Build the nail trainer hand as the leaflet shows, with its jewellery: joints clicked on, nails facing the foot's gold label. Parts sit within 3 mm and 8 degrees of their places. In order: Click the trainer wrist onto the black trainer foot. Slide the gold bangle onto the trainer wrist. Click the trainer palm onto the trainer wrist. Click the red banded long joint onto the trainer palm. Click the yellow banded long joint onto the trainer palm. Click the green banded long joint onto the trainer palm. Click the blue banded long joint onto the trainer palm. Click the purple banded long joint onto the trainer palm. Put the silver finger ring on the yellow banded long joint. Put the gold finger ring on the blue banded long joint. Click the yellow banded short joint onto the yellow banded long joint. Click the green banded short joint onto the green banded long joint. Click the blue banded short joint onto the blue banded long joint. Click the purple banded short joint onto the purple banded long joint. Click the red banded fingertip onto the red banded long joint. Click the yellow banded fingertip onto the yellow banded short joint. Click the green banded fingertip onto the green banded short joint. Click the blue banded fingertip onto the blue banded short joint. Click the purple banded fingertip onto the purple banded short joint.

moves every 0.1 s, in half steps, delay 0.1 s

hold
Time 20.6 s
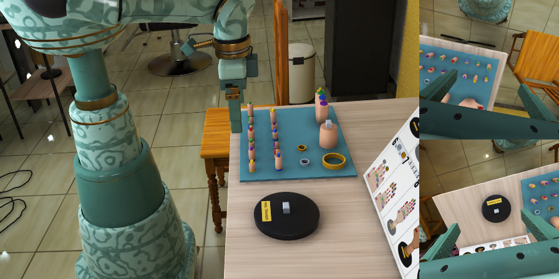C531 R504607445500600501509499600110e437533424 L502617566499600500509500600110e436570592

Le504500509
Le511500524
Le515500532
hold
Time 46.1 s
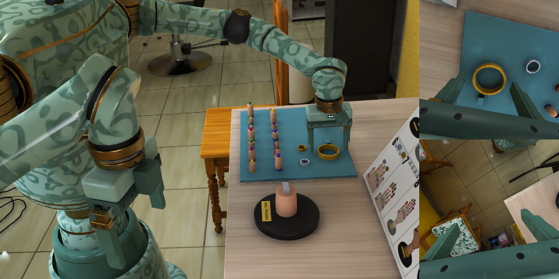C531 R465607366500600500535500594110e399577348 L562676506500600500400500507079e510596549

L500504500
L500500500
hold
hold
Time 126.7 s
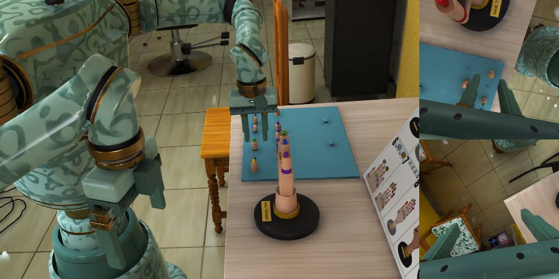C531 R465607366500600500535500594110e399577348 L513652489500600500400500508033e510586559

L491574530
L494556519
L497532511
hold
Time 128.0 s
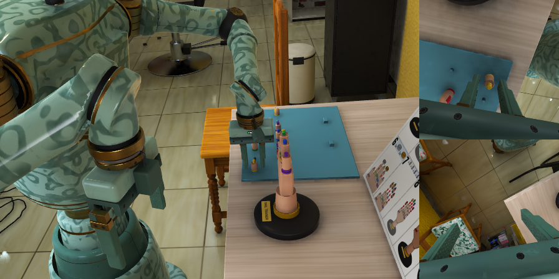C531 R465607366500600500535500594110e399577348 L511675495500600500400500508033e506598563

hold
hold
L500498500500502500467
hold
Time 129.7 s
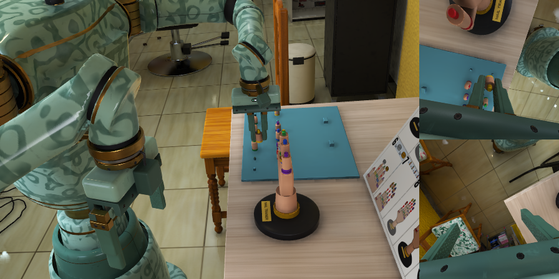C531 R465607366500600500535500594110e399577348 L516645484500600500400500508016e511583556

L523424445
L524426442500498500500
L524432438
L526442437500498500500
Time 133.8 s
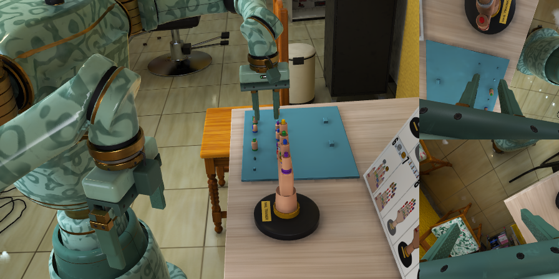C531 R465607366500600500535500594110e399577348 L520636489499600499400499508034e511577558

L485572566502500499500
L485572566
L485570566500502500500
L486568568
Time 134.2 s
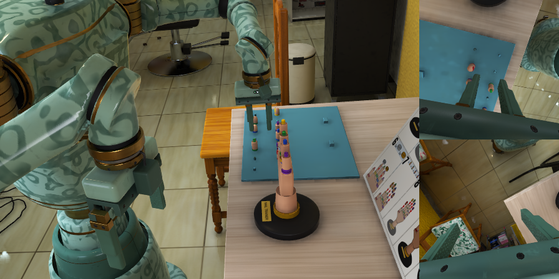C531 R465607366500600500535500594110e399577348 L517653504499600500400499508034e506584572

L486564568
L487550561
L489532548
L492516529
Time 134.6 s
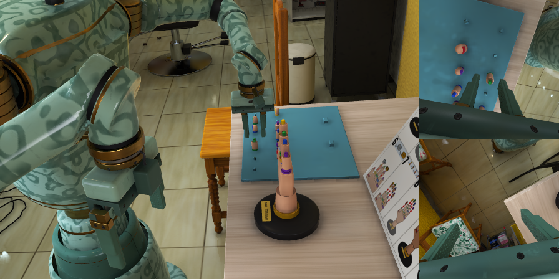C531 R465607366500600500535500594110e399577348 L514665518499600500400499509034e498589584

hold
hold
hold
L500500500
L500502500
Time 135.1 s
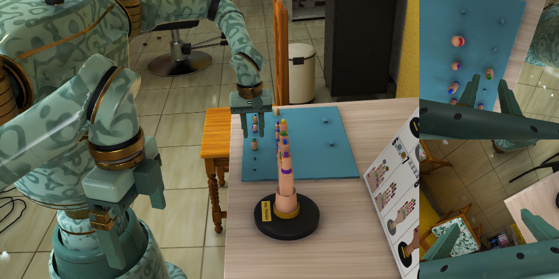C531 R465607366500600500535500594110e399577348 L513666520499600500400499509034e496589586

L500518500
L498536501
L497540499
L499534498499500498500
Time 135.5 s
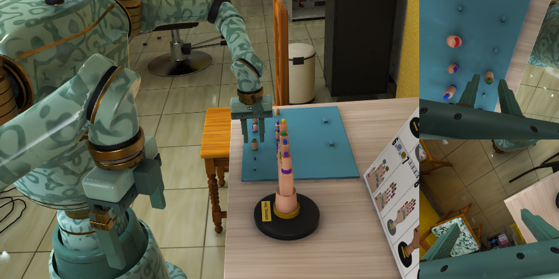C531 R465607366500600500535500594110e399577348 L513672520499600500400499508034e496591585

L500520500
L500510500
hold
hold
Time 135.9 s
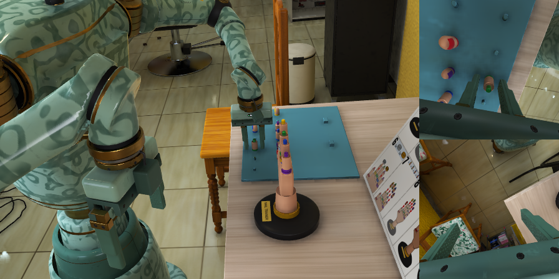C531 R465607366500600500535500594110e399577348 L513676520500600500400500508034e496594584

L498498501500500500466
hold
hold
hold
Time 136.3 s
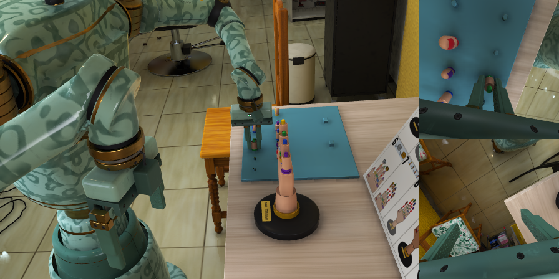C531 R465607366500600500535500594110e399577348 L513676520500600500400500508016e496594584

L500496500
L501482502
L500460500
L502438490
L501422477
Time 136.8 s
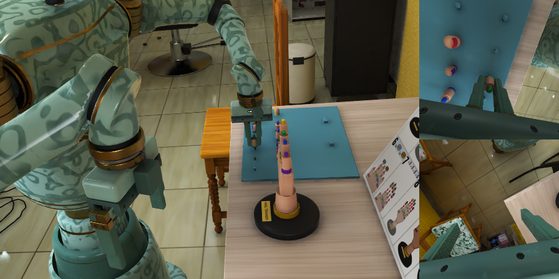C531 R465607366500600500535500594110e399577348 L513672520500600499400500508016e496592585

L505414461
L508412451
L511414443
L513418437
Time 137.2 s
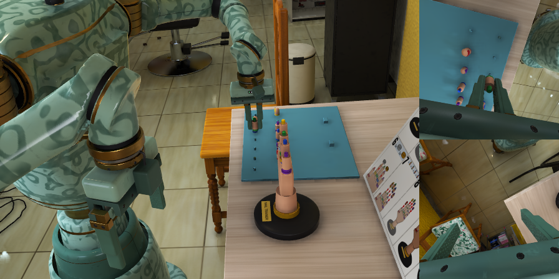C531 R465607366500600500535500594110e399577348 L515653512500600499400500508016e500585581

L511422434501498502500
L512424431
L512428428
L513430426
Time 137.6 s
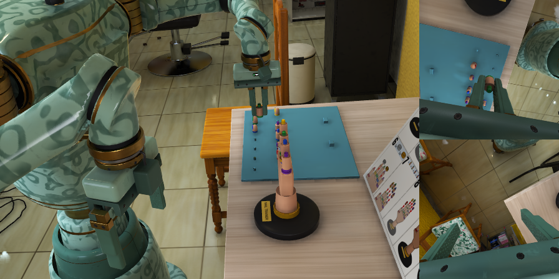C531 R465607366500600500535500594110e399577348 L518636497499600500400499507016e508578568

L514434423500498500500
L515436420
L513442417500498500500
L514450414
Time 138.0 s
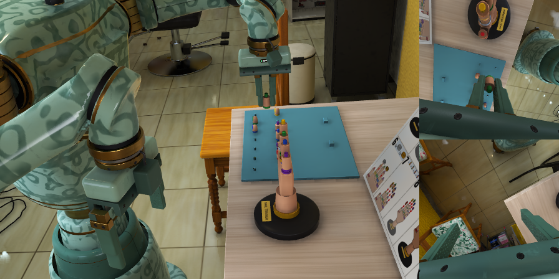C531 R465607366500600500535500594110e399577348 L521621480499600500400499507016e512570551

L518462409
L518478409
L514502423497500499500
L512518444
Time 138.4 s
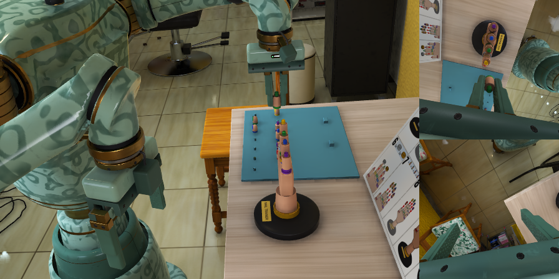C531 R465607366500600500535500594110e399577348 L525613460498600501400498506016e512564530

L506518472
hold
hold
hold
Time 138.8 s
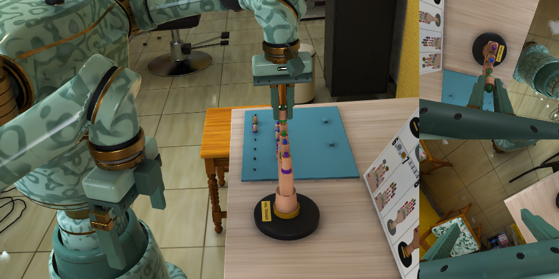C531 R465608366500600500535500594110e399577348 L526616452498600500400498506016e511565522

L502516495
L502530490
L499528494
L499522498502500499500
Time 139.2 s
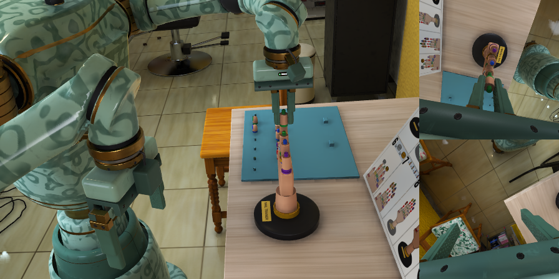C531 R465608366500600500535500594110e399577348 L527619451498600500400498506016e511567521

L500520500
L498522501
L499520503
hold
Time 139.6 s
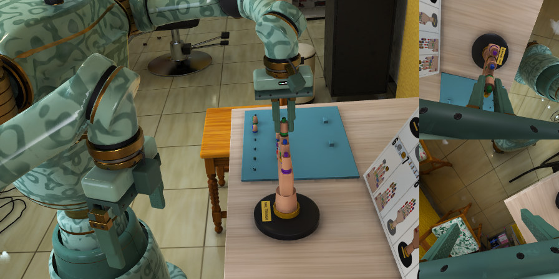C531 R465607366500600500535500594110e399577348 L527623451499600500400499506016e511569521

hold
hold
L500504500
L500500500
hold
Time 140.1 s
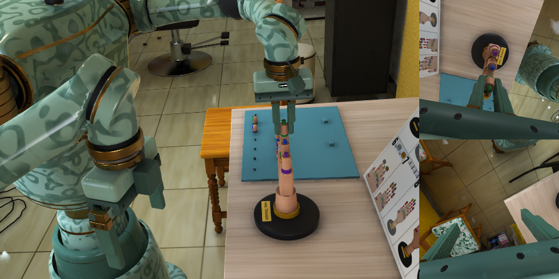C531 R465607366500600500535500594110e399577348 L527624451499600500400499506016e511570521

L498498501500500500513
hold
hold
hold
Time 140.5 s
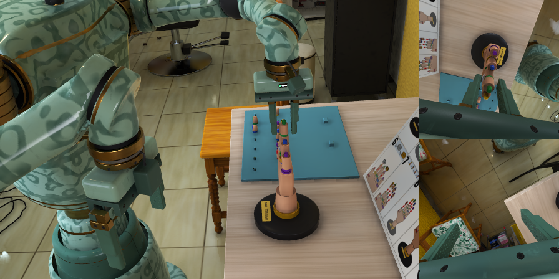C531 R465607366500600500535500594110e399577348 L527624451498600501400498506029e511570521

L500496500
L501474502
L499450503
L497444513e498472510
L499454528e502482526
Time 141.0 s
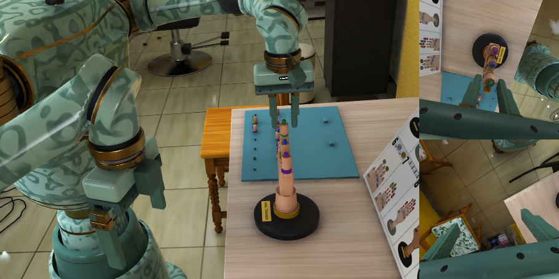C531 R465607366500600500535500594110e399577348 L527618451499600501400499506029e510566521

L504484552
L505512571
L505536583
L506550585500500500505
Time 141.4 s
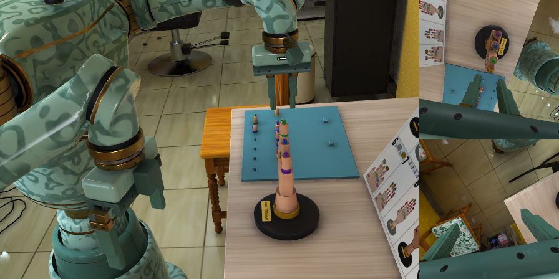C531 R465608366500600500535500594110e399577348 L527614461499600500400499506029e512565531

L505558583500502500500
L506560580
L506562580
L506564580500502500500
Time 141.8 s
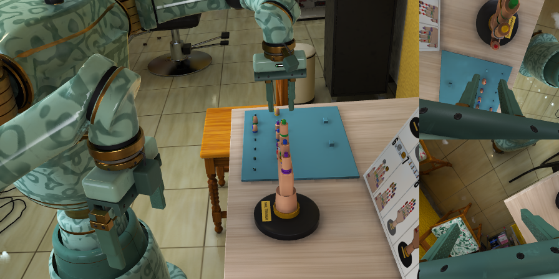C531 R465607366500600500535500594110e399577348 L529626480499600500400499507034e512572550

L505566579
L505566579
L505566579
L504566577
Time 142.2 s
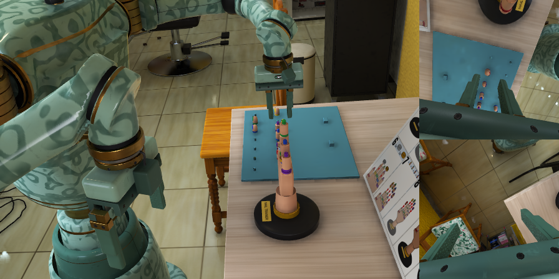C531 R465607366500600500535500594110e399577348 L530641497499600500400499508034e508580566

L505564576501502497500
L506564578
L505562579
L505558579
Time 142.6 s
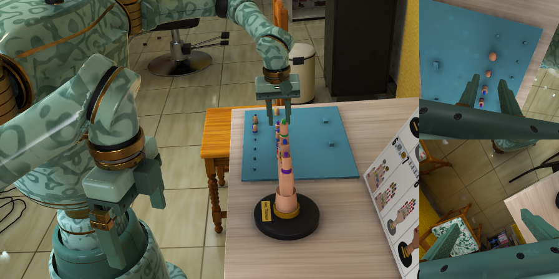C531 R465607366500600500535500594110e399577348 L531656515500600500400500509034e502585579

L504548568
L502534553
L502516530
hold
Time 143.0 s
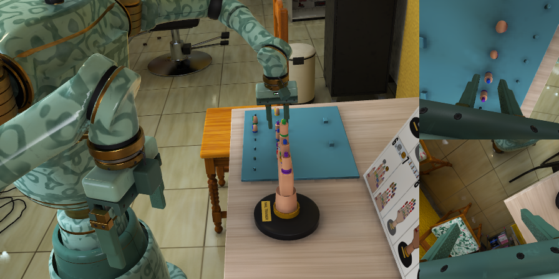C531 R465607366500600500535500594110e399577348 L531667529500600500400500509034e496588587

hold
hold
hold
L497518499
L497534499
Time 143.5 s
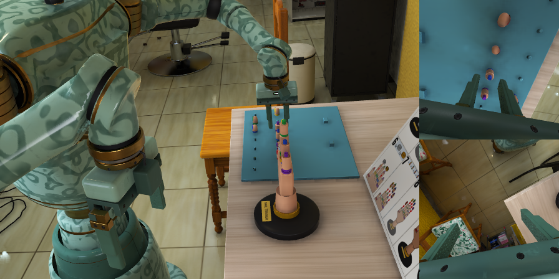C531 R465607366500600500535500594110e399577348 L532667531500600500400500509034e495588588

L498538501
L500532500
L500520500
L498508501
